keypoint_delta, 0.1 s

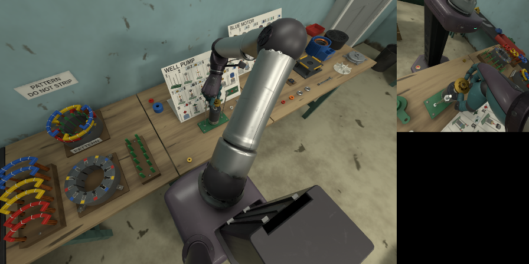R 82 613 507, 13 99 -7, -46 0 -89, 24, tips 16 20 106, 16 74 107, 6 44 65, -10 43 57, -22 41 52. Base. Head -31 60. Camera 779, 0 87 50, 100 0 0

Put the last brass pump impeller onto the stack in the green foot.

R498512501495501485509500511t500503499i501496499m500500500r500500500l500500500 B500500500
